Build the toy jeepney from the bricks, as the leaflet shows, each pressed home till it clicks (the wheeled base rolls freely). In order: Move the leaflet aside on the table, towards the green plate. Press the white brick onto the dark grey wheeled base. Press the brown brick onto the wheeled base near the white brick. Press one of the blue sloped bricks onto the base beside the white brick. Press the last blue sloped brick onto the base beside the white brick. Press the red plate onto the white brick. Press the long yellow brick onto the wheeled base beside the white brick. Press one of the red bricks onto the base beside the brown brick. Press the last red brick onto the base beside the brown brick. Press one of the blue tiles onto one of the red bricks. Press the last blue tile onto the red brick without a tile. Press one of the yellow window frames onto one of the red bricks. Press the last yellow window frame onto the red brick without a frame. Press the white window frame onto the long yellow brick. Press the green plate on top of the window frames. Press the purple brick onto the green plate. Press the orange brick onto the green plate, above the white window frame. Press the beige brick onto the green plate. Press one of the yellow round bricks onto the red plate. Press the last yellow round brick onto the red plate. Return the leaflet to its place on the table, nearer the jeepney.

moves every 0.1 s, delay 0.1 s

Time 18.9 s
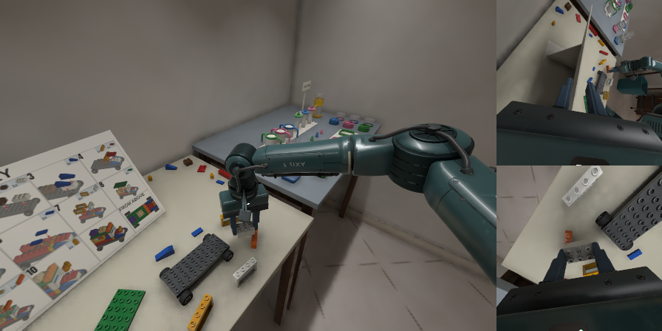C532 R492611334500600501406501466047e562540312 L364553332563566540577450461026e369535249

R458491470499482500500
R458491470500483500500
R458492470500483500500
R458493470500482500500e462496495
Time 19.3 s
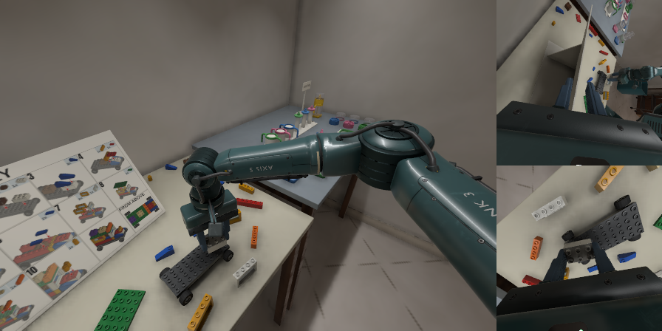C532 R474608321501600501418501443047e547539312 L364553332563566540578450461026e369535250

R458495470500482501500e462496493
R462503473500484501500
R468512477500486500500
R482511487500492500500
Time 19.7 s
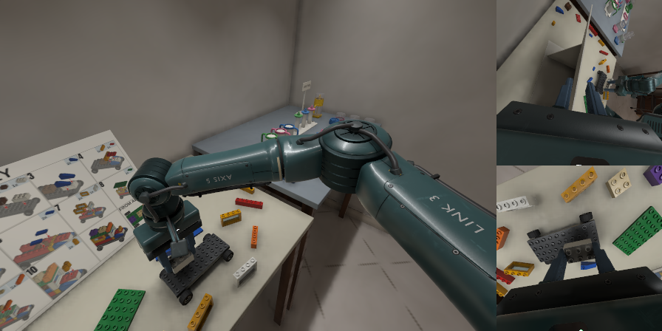C532 R458609309500600500434500425047e532539309 L364553332563566540577450461026e369535250

R494504496
R500500500
hold
R500501499
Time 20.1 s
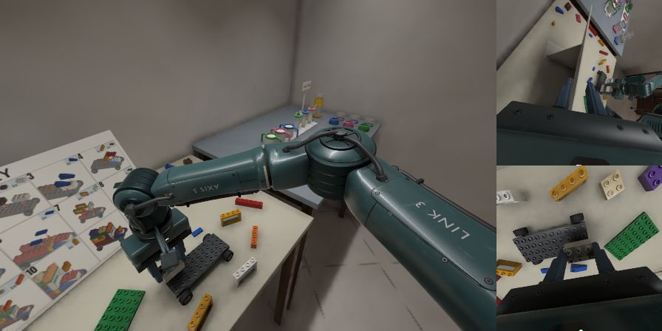C532 R456610308500600501436500423047e530540308 L364553332563566540577450461026e369535250

R504506499
R507511498499500501500
R506511499
R503508500
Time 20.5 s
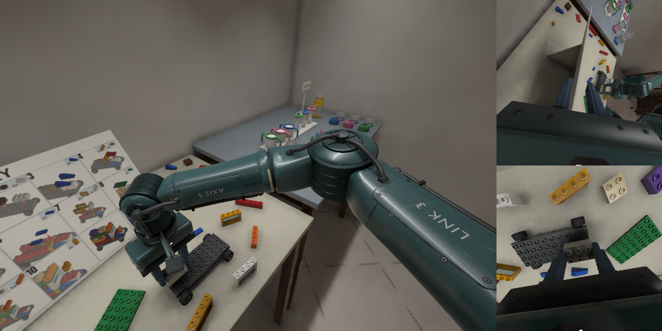C532 R458613308499600500436499423047e533542309 L364553332563566540577450461026e369535249

R501505500
R500503500
hold
hold
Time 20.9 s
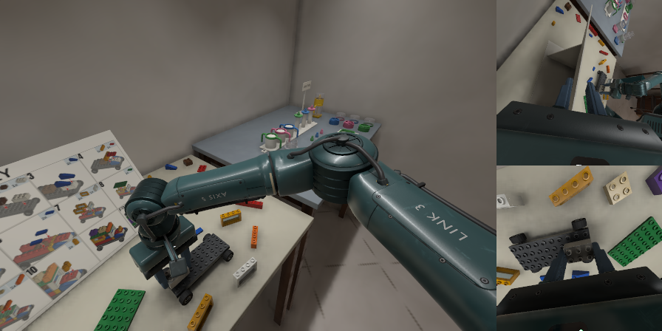C532 R459614308499600500436499423047e533542309 L364553332563566540577450461026e369535250

hold
R500500499500499500500
R500501499
R500502500500499500500
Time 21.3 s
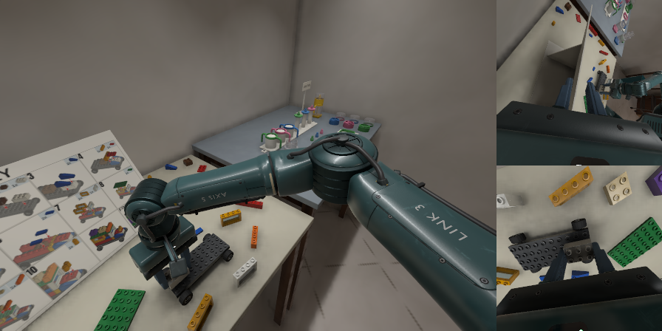C532 R459615307499600500436499423047e533542309 L364553332563566540577450461026e369535250

R500505500
R500510500
R500515500 L500500500
R500516501
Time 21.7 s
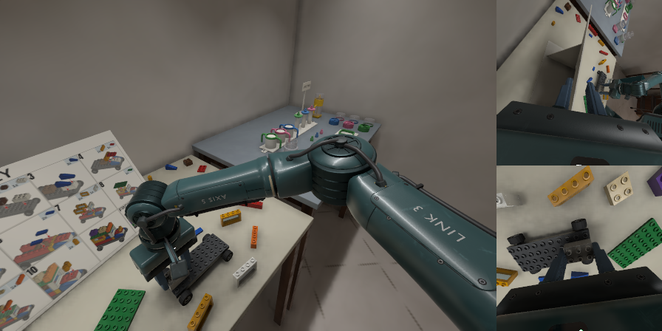C532 R458616308499600500437499423047e532544309 L364552332563566540578450461026e369535250

R500513501
R501508501
R501502501
R501501501
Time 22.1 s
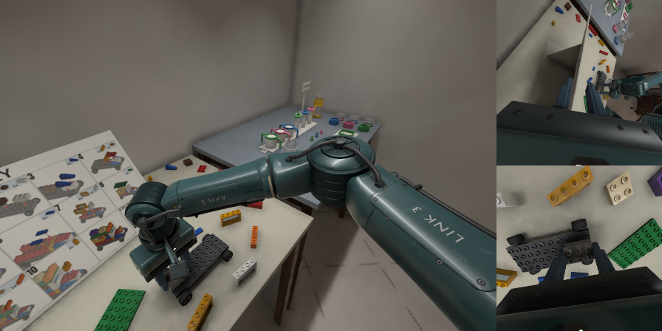C532 R458616307499600500437499423047e532543309 L364553332563566540577450461026e369535249

hold
hold
hold
R500501500500500500510
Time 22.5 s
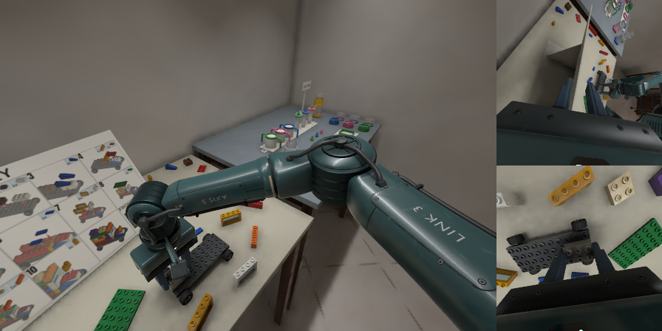C532 R458616308499600500437499423047e533543309 L364552332563566540577450461026e369535250

R500501500500500500507
hold
hold
hold
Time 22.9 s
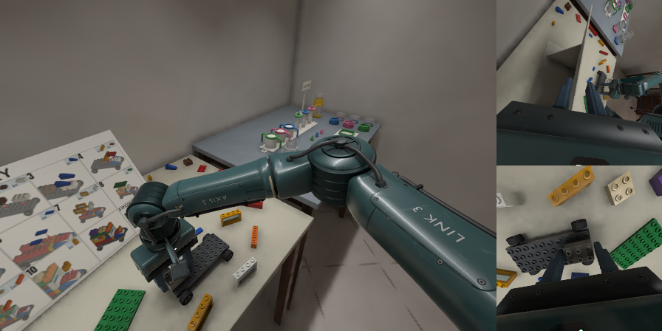C532 R459616308499600500437499423054e533543309 L364553332563566540577450461026e369535250

hold
R499481500 L512500491497501505500
R503465501500501500500 L524501481494502510500
R521473507501505501500 L532509474493503514500
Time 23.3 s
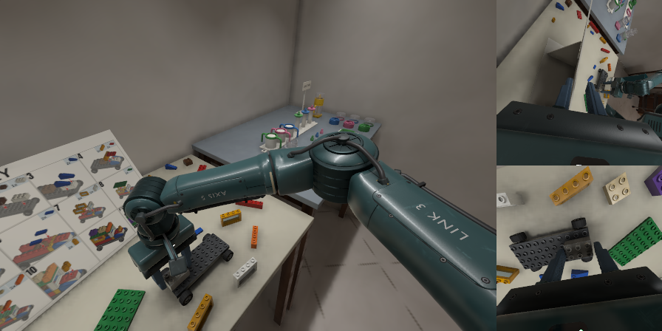C532 R459609308499600500436499423054e534540309 L369553329559572537580454462026e367536244

R541492515502510502497 L535521473493504515500
R551501520502513502500 L536528473492504515500
R552502519502513502500 L536528472492504515500
R552502519503513502500 L535529471492504516500
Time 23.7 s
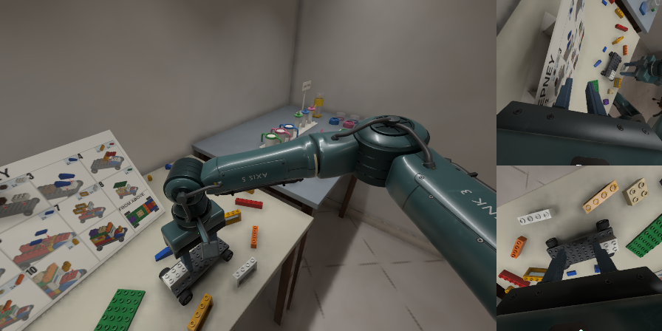C532 R478607315496600503425499434051e554537312 L383563317542587525587469462026e365540233

R551502519503513502500 L534529472492505516500
R551501519503513502500 L534529472491505515500
R552501520503513502500e550496489 L534529472491504515500
R552502520503512501500e547495486 L533529473492504515500
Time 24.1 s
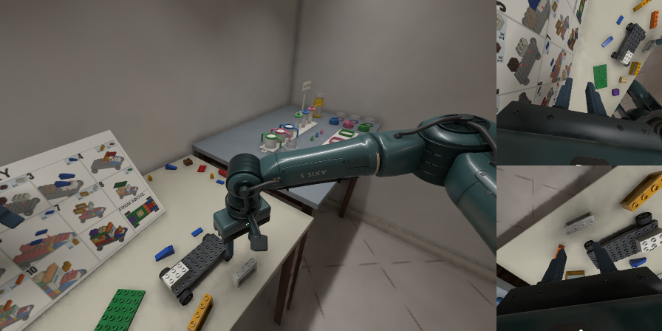C532 R503608324493599510412499452051e576535309 L400576304519598511590487459026e364542230

R552502519503512501500 L532530474492504515500
R551501519503513501500 L527535477492504513500e502496513
R552501519503513501500 L521536482494503511500e503495515
R552502520503513501500 L512523490496502507500
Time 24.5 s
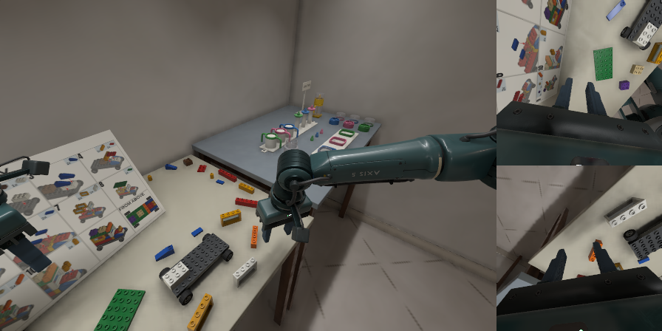C532 R522608332494599515406499467051e595535301 L409589296502600501590499456026e365541235

R552502520503513501500 L504508496
R552501519503512500500
R549501517503510500500 L500500500
R531501511
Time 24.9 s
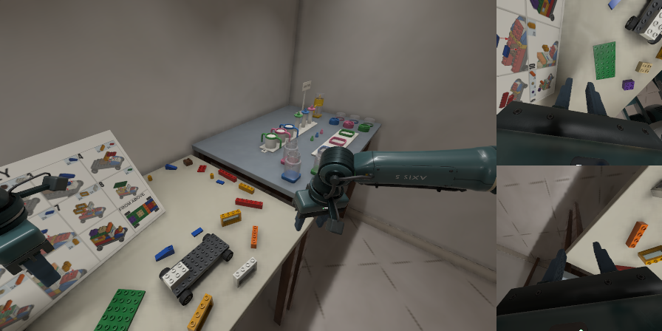C532 R543609340496598520401499484051e609538291 L411591295500600500589500455026e365541236

R511501504501502499500
hold
hold
hold
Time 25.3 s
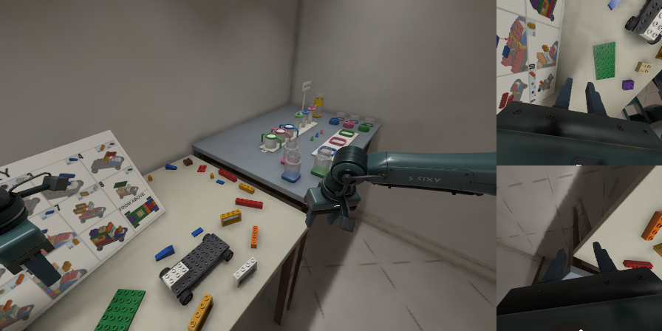C532 R546609341497598521401500485051e610538290 L411591295500600500589500455026e365541236

B500498504
B501496511
R500500500 B502493519
B502489527
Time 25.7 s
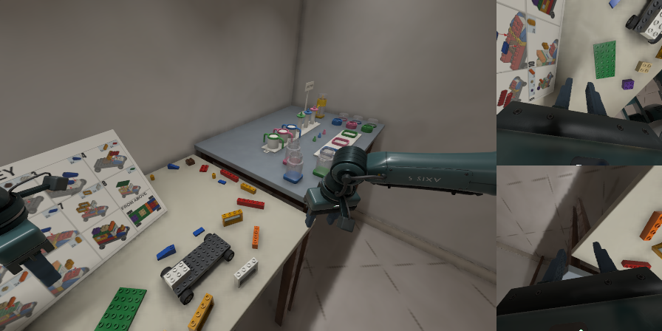C532 R546609341497598521401500485051e610538290 L411591295500600500589500455026e365541236

B503486535
B504484543
B505481549
B505479555
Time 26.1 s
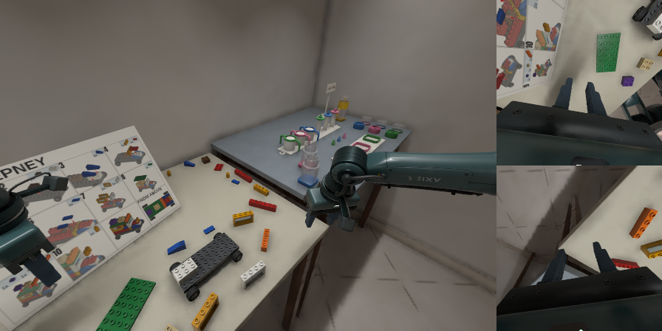C532 R546609341497598521401500485051e610538290 L411591295500600500589500455026e365541236

B505476561
B506475567
B507473572
B508471576
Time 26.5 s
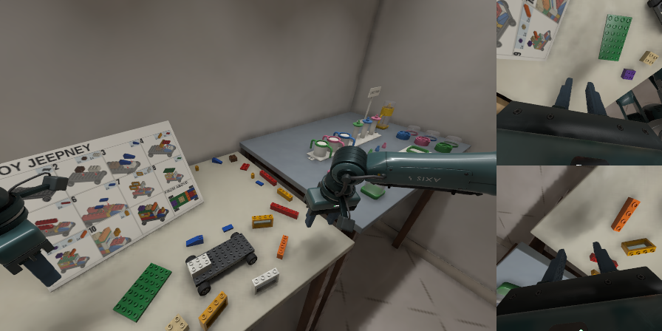C532 R546609341497598521401500485051e610538290 L411591295500600500589500455026e365541236

B508470579
B509469582
B509468583
B509467585
